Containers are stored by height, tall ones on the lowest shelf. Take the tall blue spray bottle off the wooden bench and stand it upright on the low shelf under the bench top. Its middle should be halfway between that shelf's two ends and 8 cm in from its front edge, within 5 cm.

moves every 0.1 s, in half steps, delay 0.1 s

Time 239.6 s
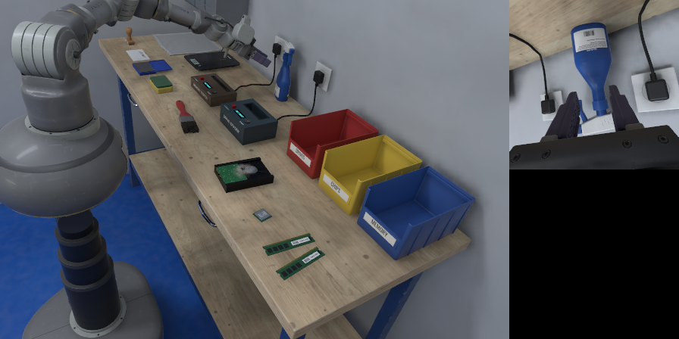C537 R528638600584551519478501598044e410580545

hold
hold
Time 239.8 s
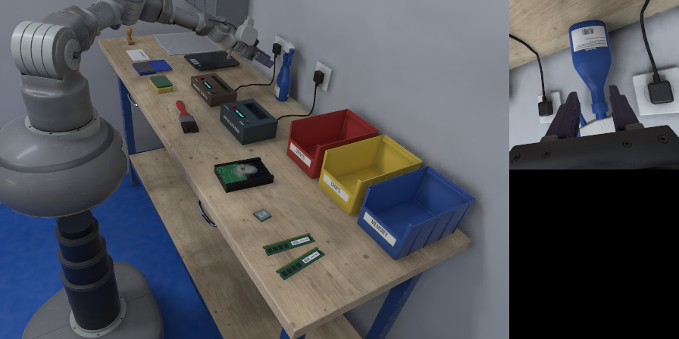C537 R530639601584550519478501598044e413583545

hold
hold
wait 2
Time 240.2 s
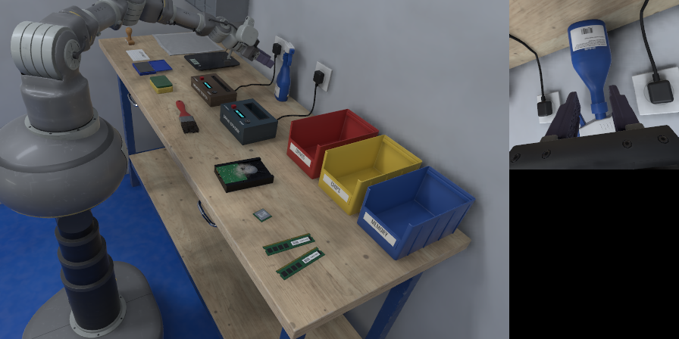C537 R530639601584550519478500598044e414583545

R500498498
hold
hold
R500498500
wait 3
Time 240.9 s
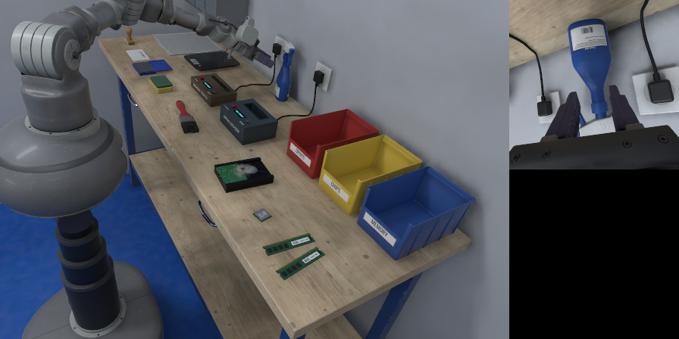C537 R530639601584550519478500598044e414583545

R518502504
R535504510
R553506514
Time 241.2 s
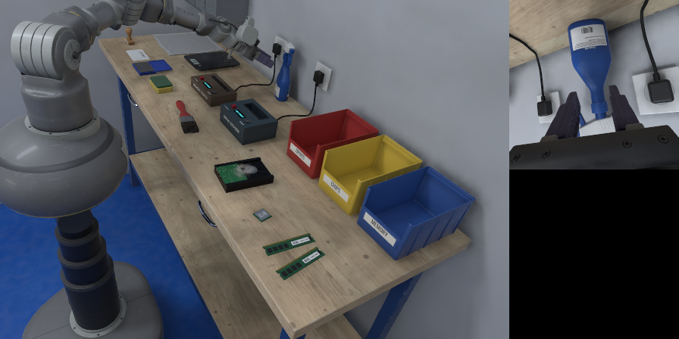C537 R530639601584550519478500598044e414583545

R561506515502500500500
R563502515
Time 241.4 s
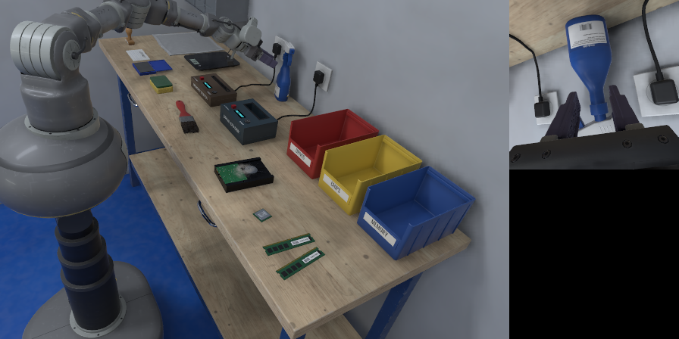C537 R534640602584550519478500598044e419586543

R561502513
R555500513
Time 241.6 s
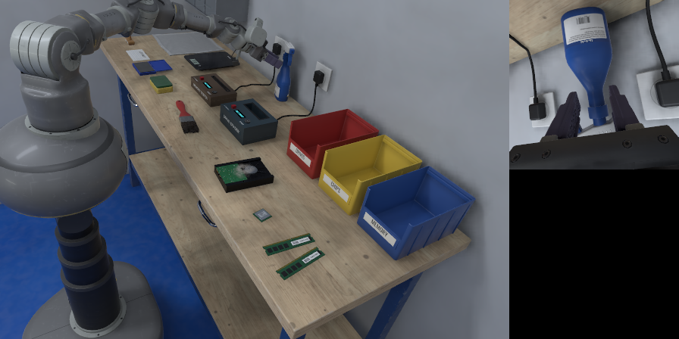C537 R538640603585550519478500598044e426588541

R543500509500500500460
R527498507500500500460
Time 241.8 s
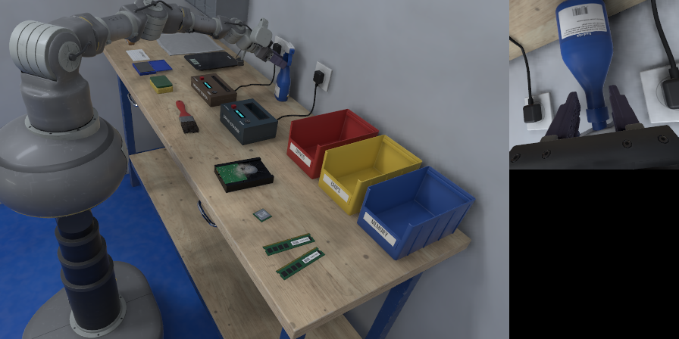C537 R544640604584550519478500598044e433592538

R516500504500500500460
hold
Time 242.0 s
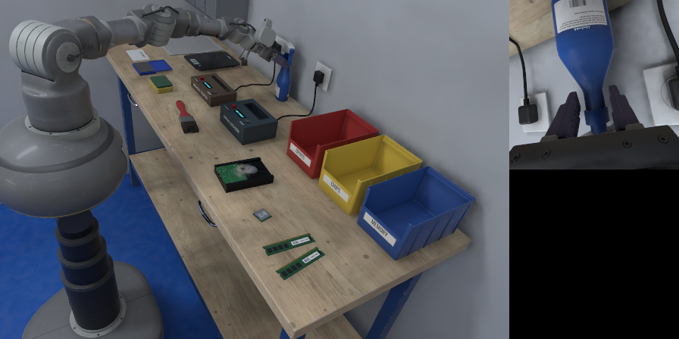C537 R547640605584550518479500598044e438594535

hold
R500500500500500500468
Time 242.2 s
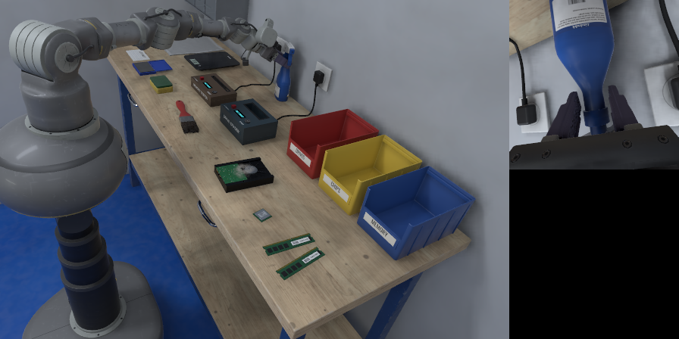C537 R547640605584550519479500598033e440595534

hold
hold
hold
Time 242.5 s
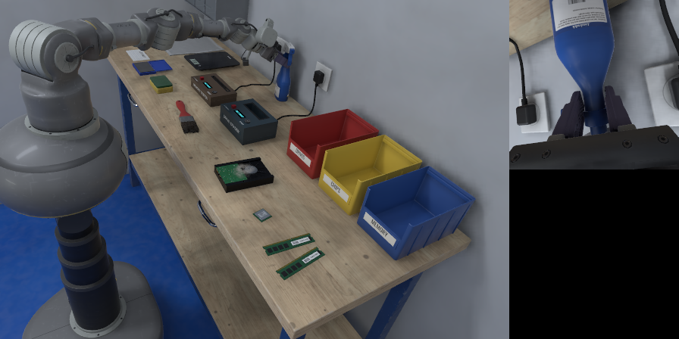C537 R547640605584550519479500598033e441595534

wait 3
R496480498
R493458495
R485420490
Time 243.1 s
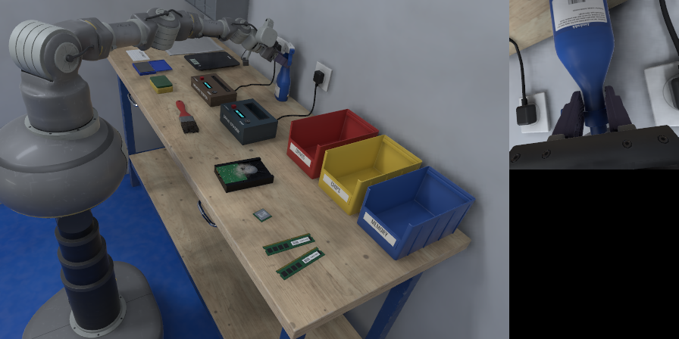C537 R547640605584550519479500598033e440595534

R474390485
R459374475
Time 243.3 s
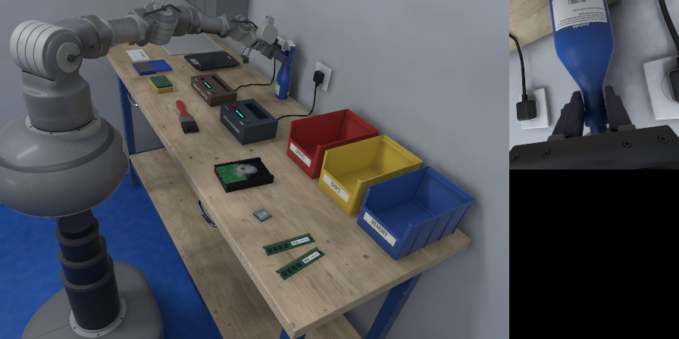C537 R547636605584551519478500598033e437591536

R440374463
R416392448500502498500
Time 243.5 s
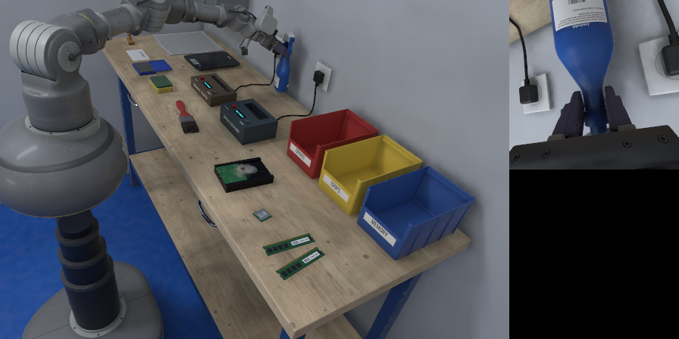C537 R545627603584550519478500598033e431582539

R397416433500506498500
R382448424500508500500
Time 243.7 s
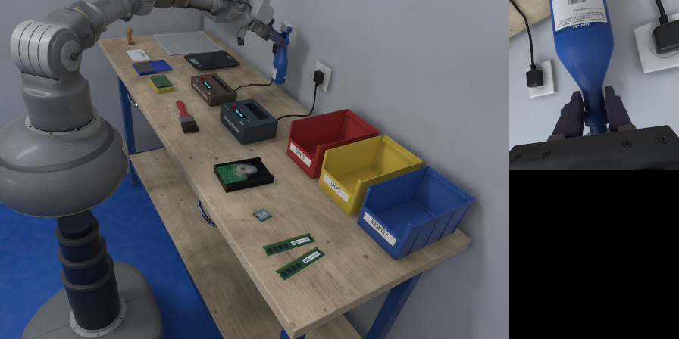C537 R540618600584550519478500598033e423571541

R375472419500508500500
R371486416500508500500
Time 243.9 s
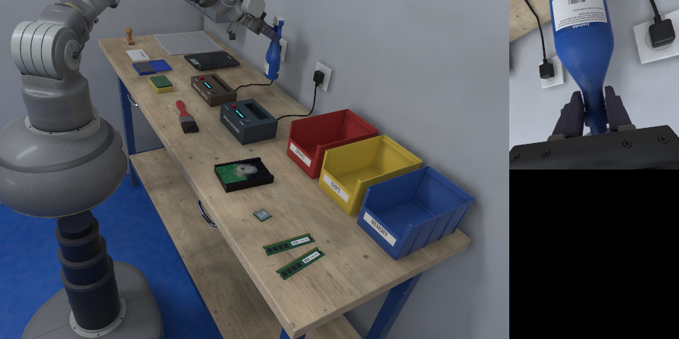C537 R531613595585550518480500598033e411562542

R371492414500508500500
R371496414500508500500
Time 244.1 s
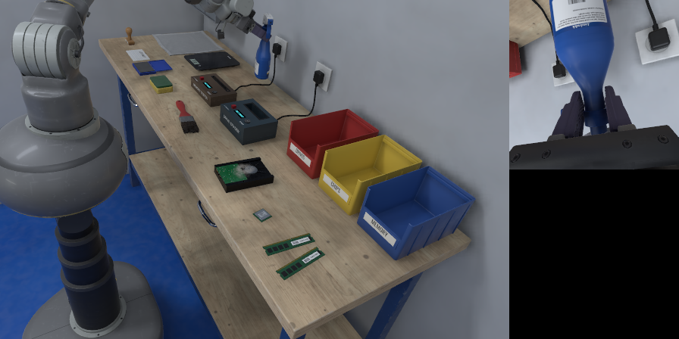C537 R521612589585550517481499598033e400557541

R371496414500508500500
R371496414500508500500
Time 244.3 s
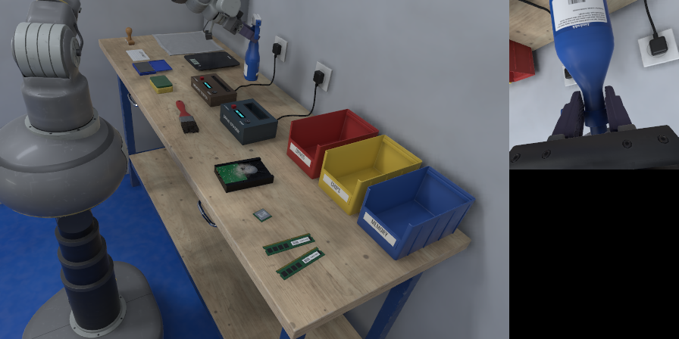C537 R511611583585550515483499599033e389553540

R371496416500508500500
R371496416500510500500
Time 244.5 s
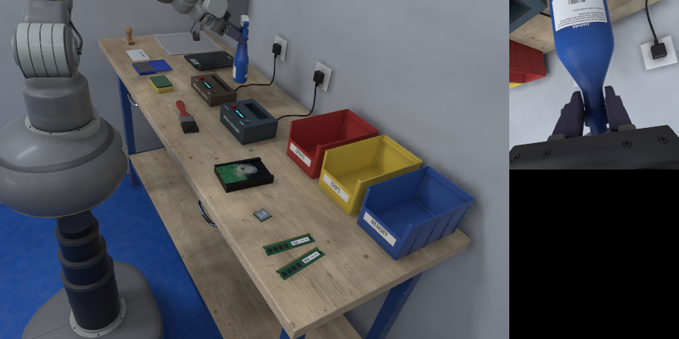C537 R501612576585550514484499599033e379550538

R373496417500510498500
R371496416
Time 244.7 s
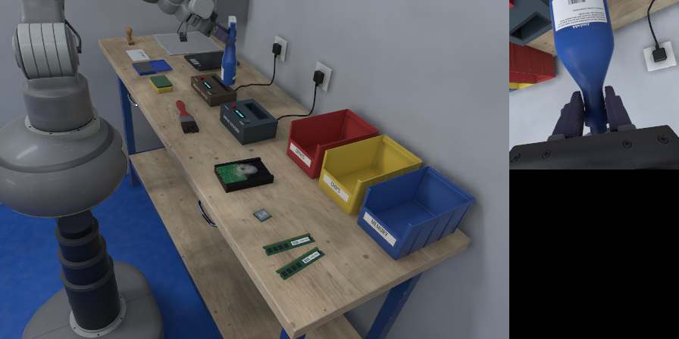C537 R491612570585551512486499599033e369549534

R371496416500508498500
R371494416500508498500
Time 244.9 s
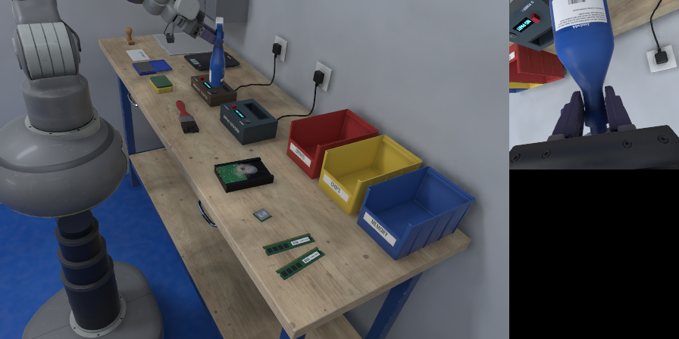C537 R481612564586550510488499599033e358548530

R373494417498508500500
R373496417498508500500
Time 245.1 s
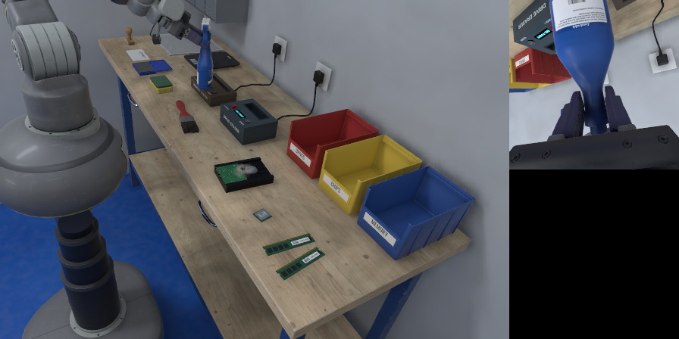C537 R471612557586550509490499599033e348549525

R373496417500508498500
R373496417500508498500
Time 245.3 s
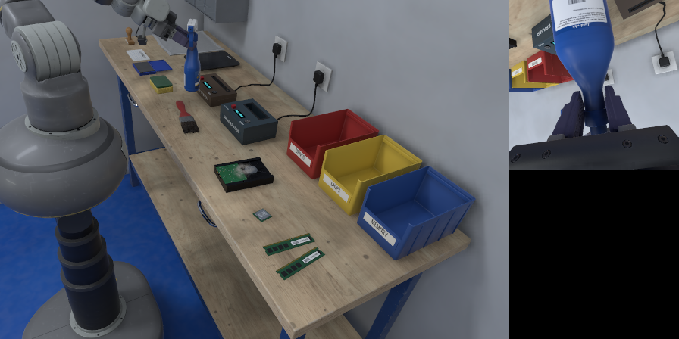C537 R461611551586551507492500600033e339549517

R373496417500508498500
R373498417500510498500
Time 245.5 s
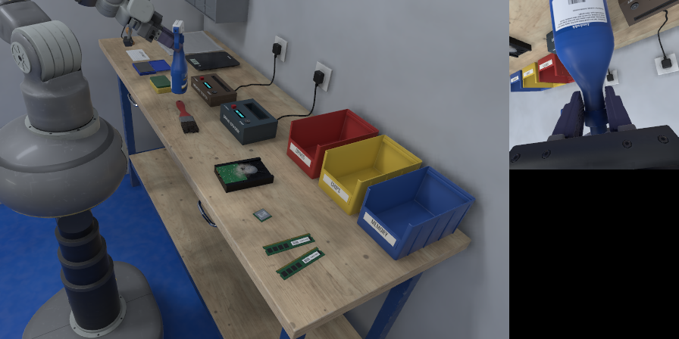C537 R454612546586551506493500600033e329551509

R373504417
R377520419500510498500
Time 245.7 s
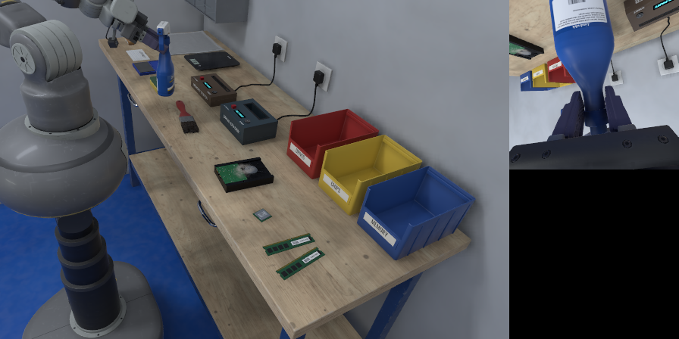C537 R444612540586551504495500600033e321554499

R384542424500508498500
R405574438
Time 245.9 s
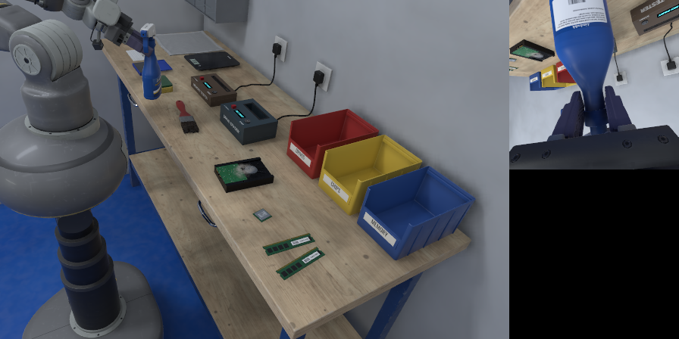C537 R432613532586550502497500600033e313558487

R427602453
R453624470500504500500e475586469
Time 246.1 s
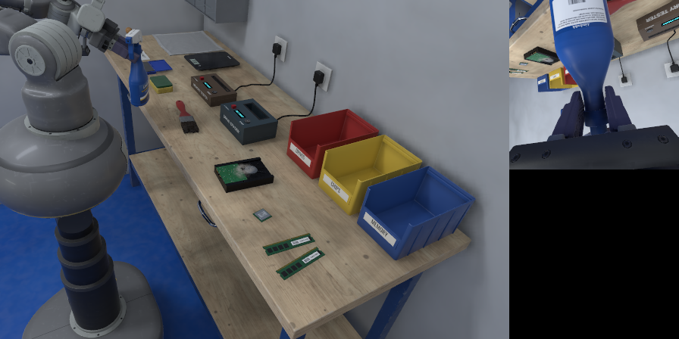C537 R423617527587550501499500600033e308564477

R474634483
R489628491
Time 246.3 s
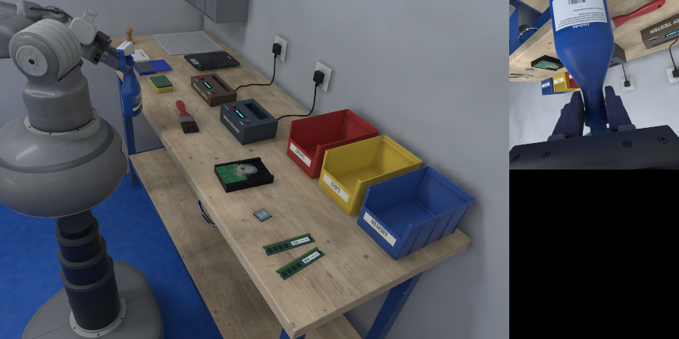C537 R419626524587550500500500600033e306570473

R496616496
R498594498
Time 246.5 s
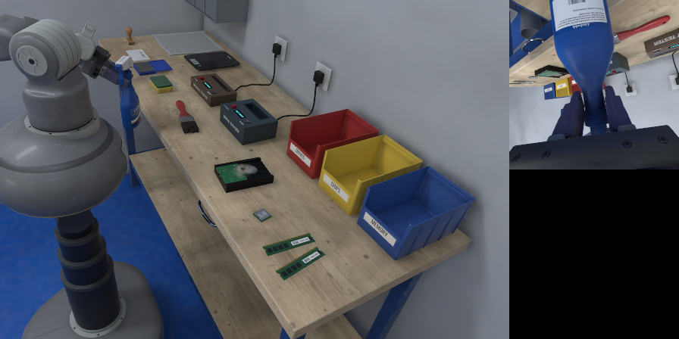C537 R418637523587549500501500600033e305577474

R498572498
R498544498
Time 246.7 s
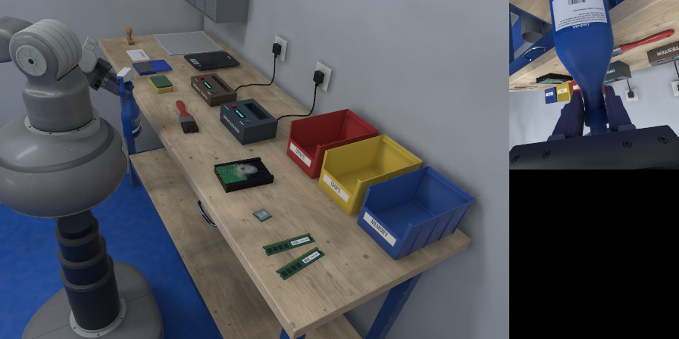C537 R418645523587550499501500600033e305582476

R498522498
hold
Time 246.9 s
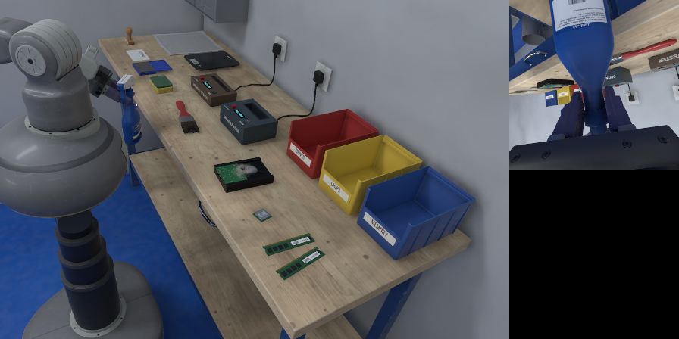C537 R418650523587550499501500600033e305585477

hold
hold
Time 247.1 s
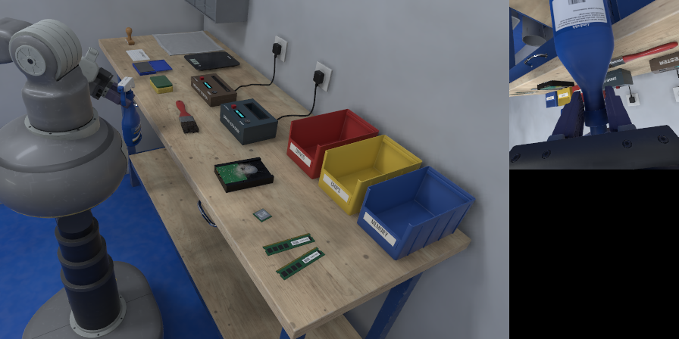C537 R417651523586550499501500600033e305586477

hold
R500498500
R500506500e500512498
R500516500e498526500
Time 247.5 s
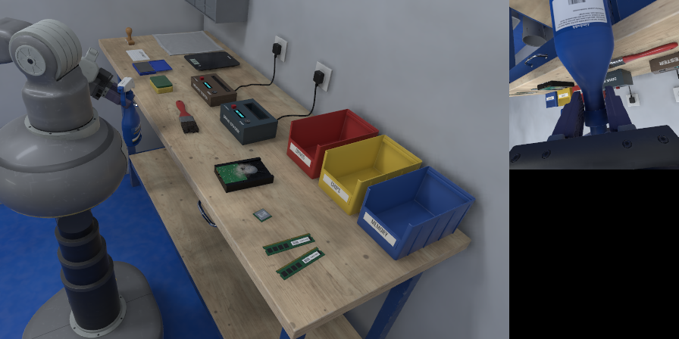C537 R417651523586550499501500600033e305586478

R500528500e498534496
R500538500e498546496
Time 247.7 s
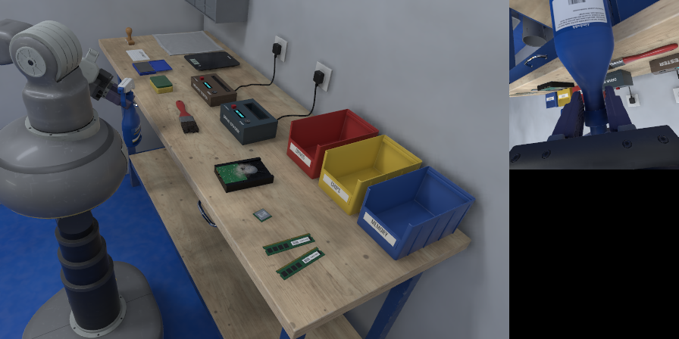C537 R417653523586550499501500600033e305587478

R500552500e498554498
R500562498e500562500
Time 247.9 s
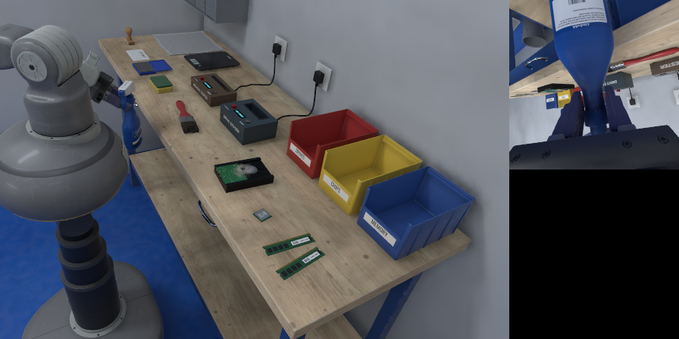C537 R417655523586550499501500600033e305590477

R500564498e500564500
R500564498e500564500
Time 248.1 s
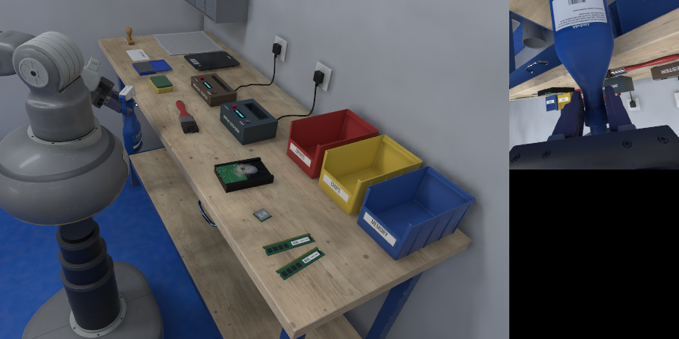C537 R417659523586550499501500600033e305594478

R500558500e498560498
R498554500e498558498
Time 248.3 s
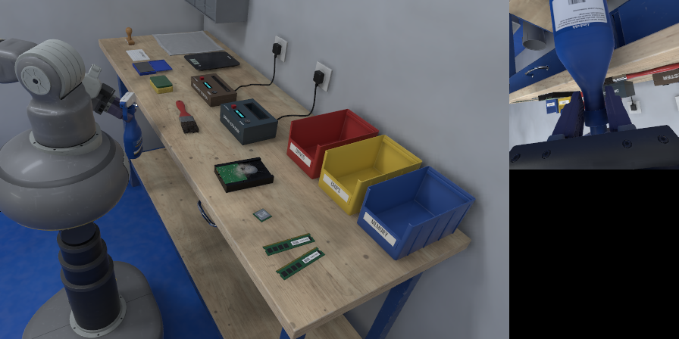C537 R418665523586550499501500600033e305600478

R498554500e498556496
R500552500e498554498
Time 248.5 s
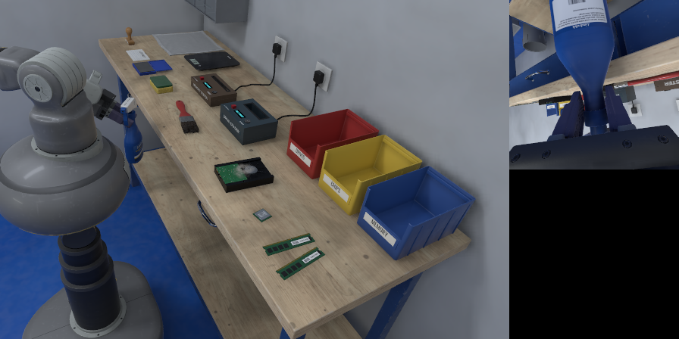C537 R418670523586550499501500600033e305604478

R500552500e498554498
R500550500e498554498
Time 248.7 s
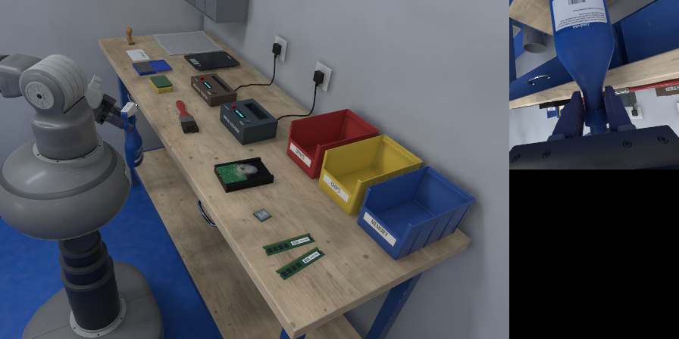C537 R417674523586550499501500600033e305608478

R500552500e498556498
R500552498e498558496
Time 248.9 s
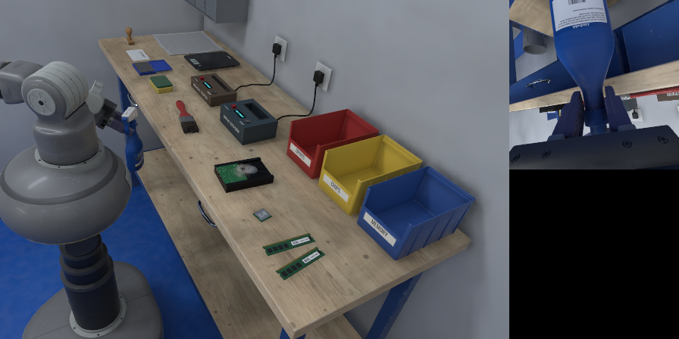C537 R417679523586550499501500600033e305613478

R500556498e498560496
R500554498e498558496
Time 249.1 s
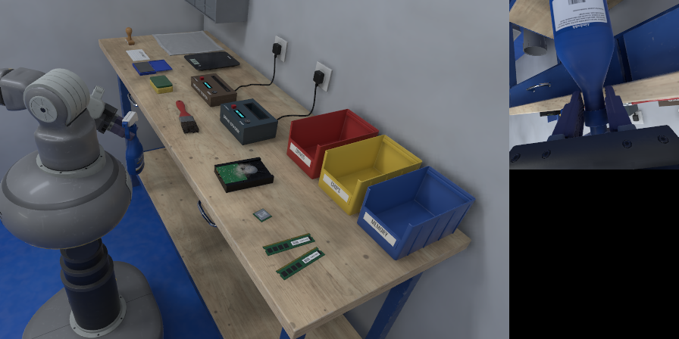C537 R417683523586550499501500600033e305617478

R500550500e498554498
R500550500e498552498
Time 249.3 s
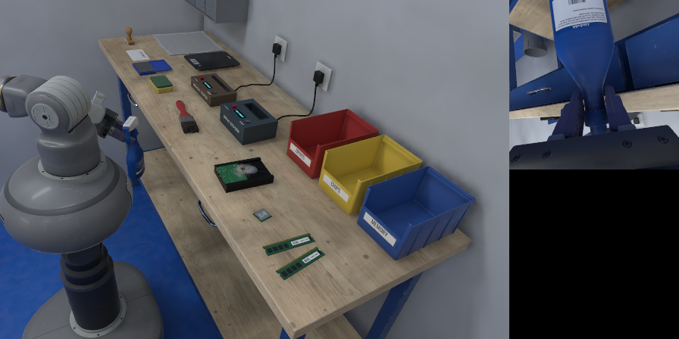C537 R418686523586550499501500600033e305622478

R500552500e498554498
R500554500e498556498
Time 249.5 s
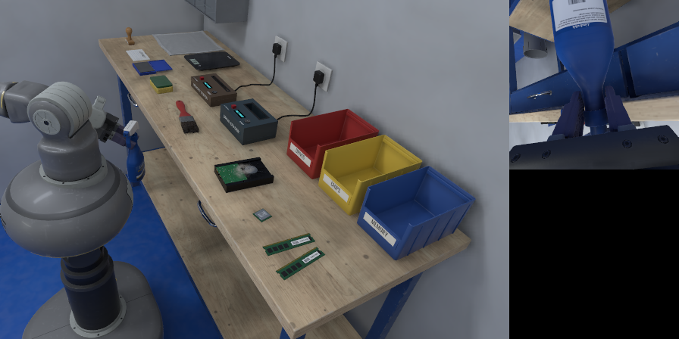C537 R418690523586550499501500600033e305626478

R498554500e498558498
R498556500e498558498
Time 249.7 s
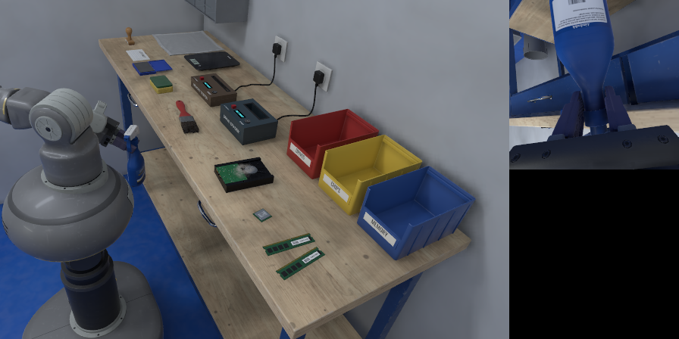C537 R418696523586550499501500600033e305630478

R498556500e498558498
R500556500e500560498
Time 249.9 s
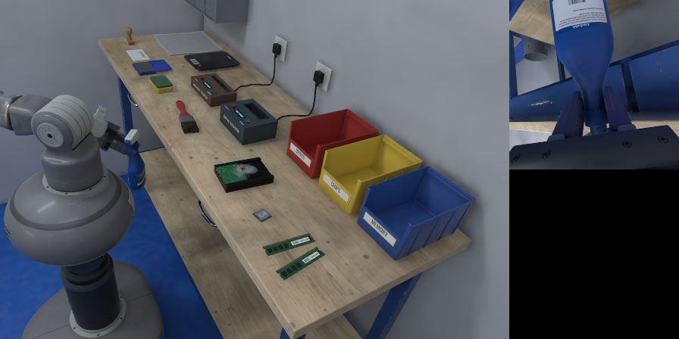C537 R418699523586550499501500600033e305634478

R500552500e498556498
R500552500e498556498
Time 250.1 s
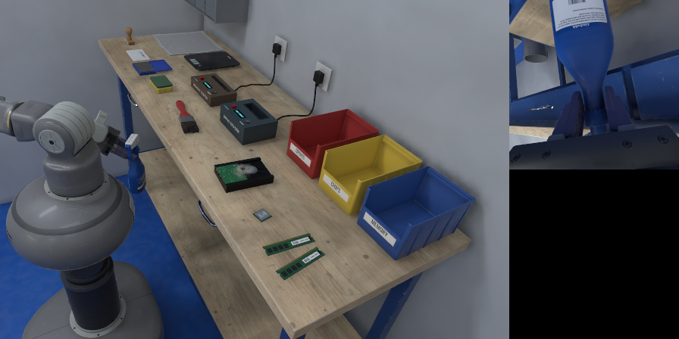C537 R417704523586550499501500600033e305639478

R500548498e498554496
R500542498e498550496
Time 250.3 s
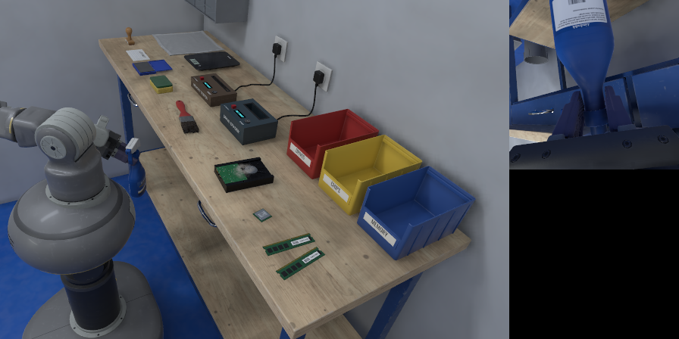C537 R417709523586550499501500600033e305643478

R500532498e499540494
R500520500e498526498
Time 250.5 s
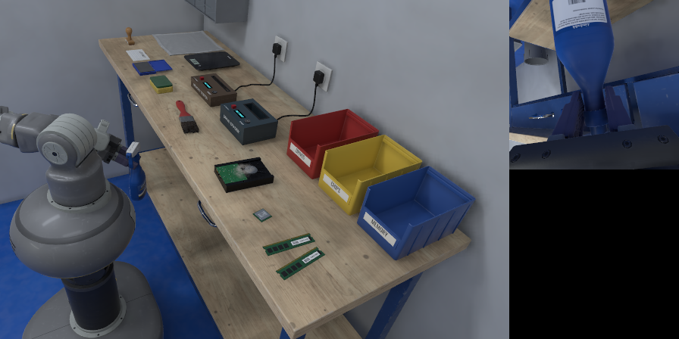C537 R417713523586550499501500600033e305647478

Re498512496
hold
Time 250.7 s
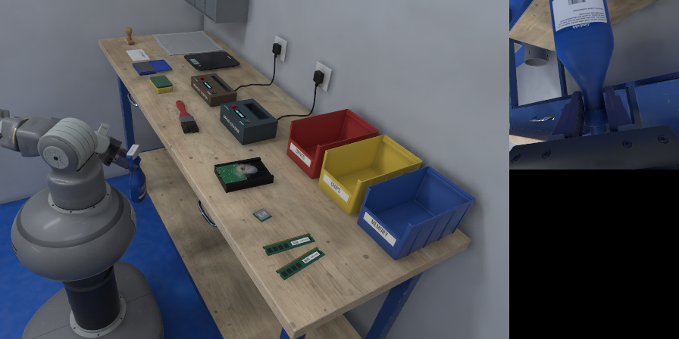C537 R418715523586550499501500600033e305650477

hold
hold
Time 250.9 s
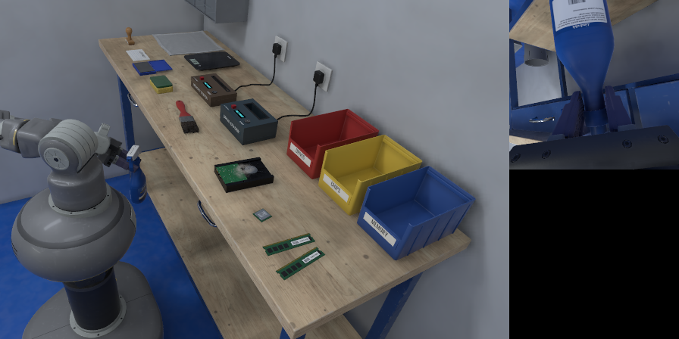C537 R418715523586550499501500600033e305650477

hold
R500524500
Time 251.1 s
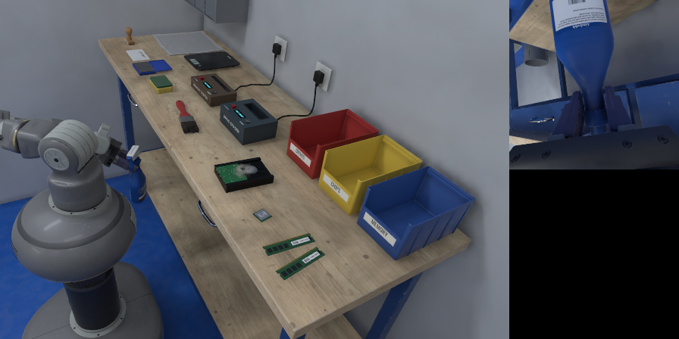C537 R418715523586550499501500600033e305650477

R500552502
R502588502
